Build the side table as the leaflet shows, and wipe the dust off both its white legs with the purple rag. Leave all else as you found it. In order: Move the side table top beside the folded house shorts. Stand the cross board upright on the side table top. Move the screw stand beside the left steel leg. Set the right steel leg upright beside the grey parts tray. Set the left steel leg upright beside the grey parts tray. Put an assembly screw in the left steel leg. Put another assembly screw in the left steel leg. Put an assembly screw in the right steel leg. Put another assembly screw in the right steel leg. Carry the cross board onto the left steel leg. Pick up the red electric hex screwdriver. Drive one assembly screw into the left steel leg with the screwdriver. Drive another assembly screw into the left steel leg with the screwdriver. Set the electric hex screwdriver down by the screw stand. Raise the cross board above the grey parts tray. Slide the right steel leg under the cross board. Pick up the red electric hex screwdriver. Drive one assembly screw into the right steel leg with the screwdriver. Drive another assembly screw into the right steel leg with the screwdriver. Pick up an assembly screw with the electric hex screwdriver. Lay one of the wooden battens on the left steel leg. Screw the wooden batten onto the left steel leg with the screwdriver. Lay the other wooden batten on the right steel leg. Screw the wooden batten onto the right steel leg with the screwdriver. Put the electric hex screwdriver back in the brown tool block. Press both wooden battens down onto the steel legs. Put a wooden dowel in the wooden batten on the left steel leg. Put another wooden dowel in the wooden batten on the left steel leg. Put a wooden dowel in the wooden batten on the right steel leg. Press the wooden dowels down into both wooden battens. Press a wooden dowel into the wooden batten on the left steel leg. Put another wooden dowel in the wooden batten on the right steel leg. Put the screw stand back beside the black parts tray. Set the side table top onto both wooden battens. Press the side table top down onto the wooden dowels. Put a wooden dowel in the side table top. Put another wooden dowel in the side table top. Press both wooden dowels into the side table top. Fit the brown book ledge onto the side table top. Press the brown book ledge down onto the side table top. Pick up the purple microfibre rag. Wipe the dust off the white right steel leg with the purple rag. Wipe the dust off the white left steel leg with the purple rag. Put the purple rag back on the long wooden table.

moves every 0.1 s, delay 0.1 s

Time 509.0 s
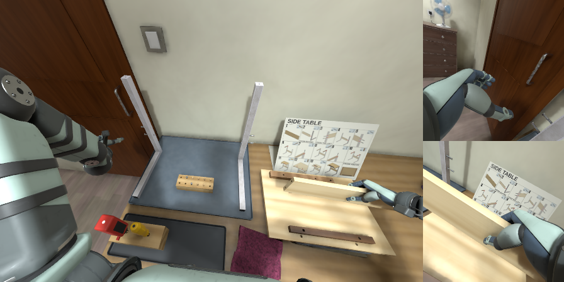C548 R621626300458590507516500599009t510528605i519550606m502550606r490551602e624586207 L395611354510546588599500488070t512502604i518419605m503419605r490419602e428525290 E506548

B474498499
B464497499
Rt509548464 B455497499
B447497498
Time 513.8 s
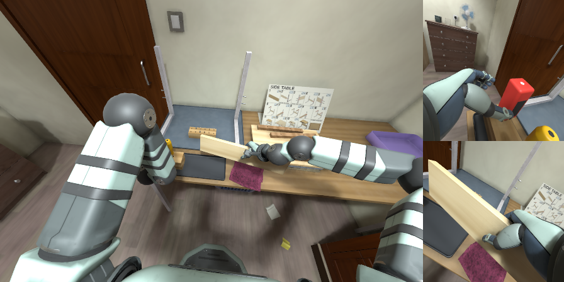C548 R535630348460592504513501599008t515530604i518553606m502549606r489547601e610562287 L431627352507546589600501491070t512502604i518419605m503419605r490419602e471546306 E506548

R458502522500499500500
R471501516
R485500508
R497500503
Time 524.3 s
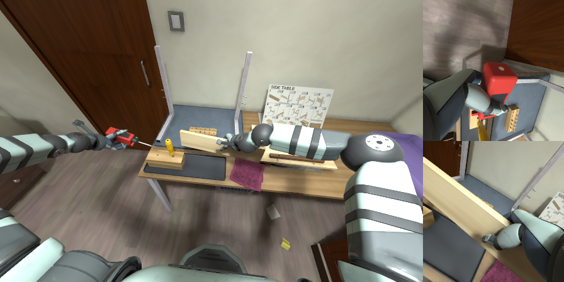C548 R518631357461592504512501599009t516529605i518552606m504550606r490548602e597563295 L400626367554514583520402504035t510490606i523446607m503440605r489440603e398549269 E506548

Rt507547464i497468481r500496499 L488505493496501478500
L493502494497501485500
Ri497466480m501487494 L499497495499500491500
hold
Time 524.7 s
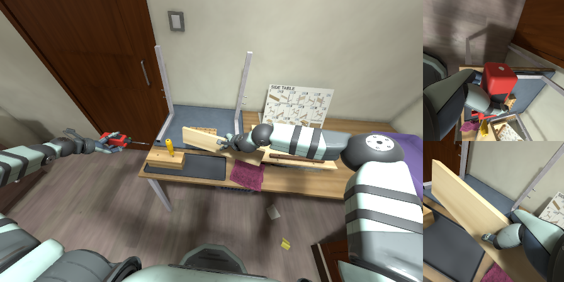C548 R518631357461592504512501599008t517530604i518553606m503549606r489547602e597563295 L395629366557505582497400509035t510490606i523446607m503440605r489440603e394558268 E506548

hold
L509489498
hold
Rt505546465m501488494r501497499 L508488499
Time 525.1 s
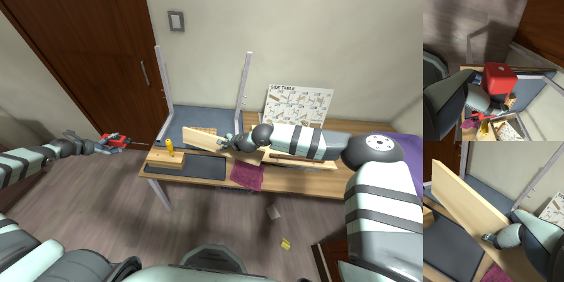C548 R518631357461592504512501599008t517530604i518553606m503549606r489547602e597563295 L394630366557505582495401509035t510490606i523446607m503440605r489440603e394560267 E506548

B504501500
B510504500
B517507500
B524510499
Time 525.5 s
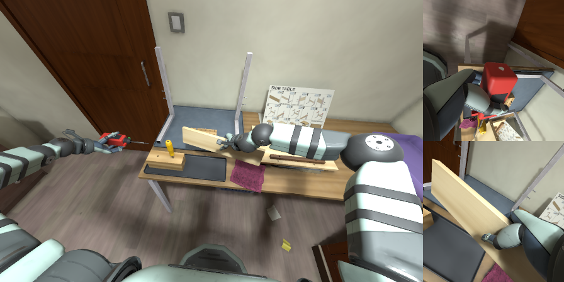C548 R517630357460592504512501599008t517530604i518553606m502549606r490546602e597563295 L394628367557504582496400508035t510490606i523446607m503440605r489440603e393560268 E506548

Rt504546465m502489495 L505498497 B531512499
L502496492 B538514499
L496487489 B543517501
Rt503546465m501487494 L494476492506500498500 B546519500
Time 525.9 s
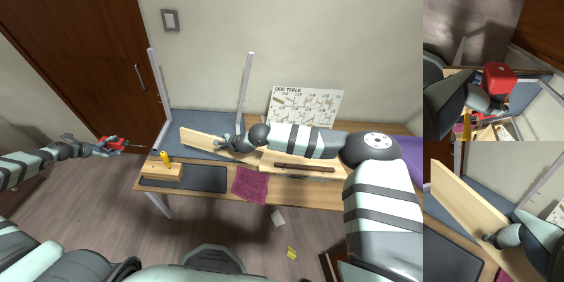C548 R511631353460592503512502599008t516530604i518553606m503549606r490547602e585560292 L388631361557507582496401511035t510490606i523446607m503440605r489440603e383561261 E506548

L496477498 B550522499
L502480499504500501500 B557527494
L510477505 B561528499
R506503502 L508482503 B558524504
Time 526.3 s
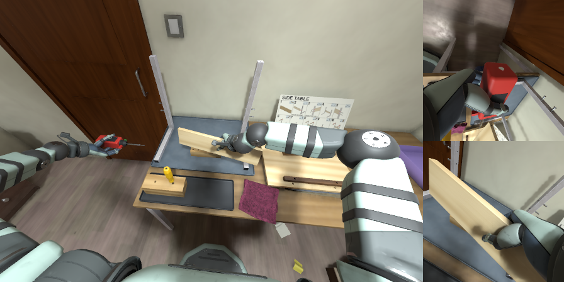C548 R512630354461592504512501599008t516530604i518553606m502550606r490547602e589560292 L389629362557505582496401509035t510490606i523446607m503440605r489440603e387561262 E506548

L505481497 B554520503
L503472495 B550518502
Lm500500501r500500499 B547516500
L496504502r501500499 B545516499
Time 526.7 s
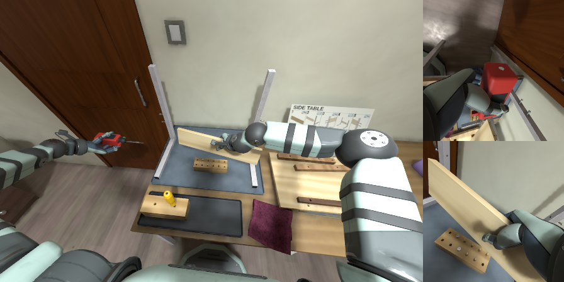C547 R508629358460591505512500599008t516530604i518553606m502550606r490547602e580561301 L385621368557501582496400504035t510490606i523446607m503440605r489439603e381561270 E506548

Rt503545466r500496498 L492526502495499499500r501500498 B543516500
L495516501t502482498m500502499r501504498 B540516500
L500501496m500504498r500507499 B534514499
L503493495501500501500i496514496m500506497r499510499 B527511499
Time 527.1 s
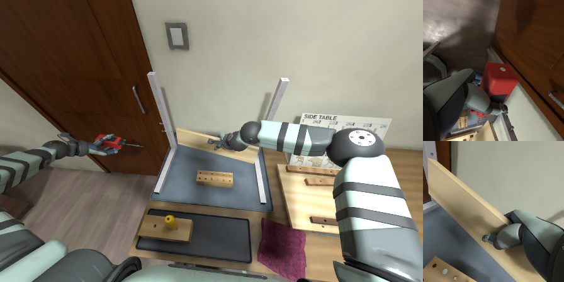C548 R508631357461592503512502599009t515530604i518553606m502550606r489547602e581561295 L385629365556504582495401509035t508489606i523445608m503438606r490436601e384564265 E506548

B520508500
R502497498 L502497497 B514505500
hold
L501499499
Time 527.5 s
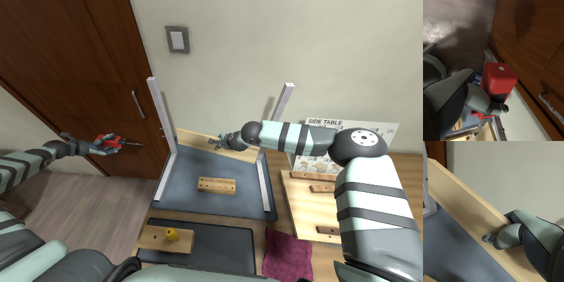C548 R508630357461592503512501599009t515530604i518553606m502550606r489547602e580561298 L384628367556504582495400508035t510490606i522445607m503439605r489439602e383564269 E506548

hold
hold
hold
hold
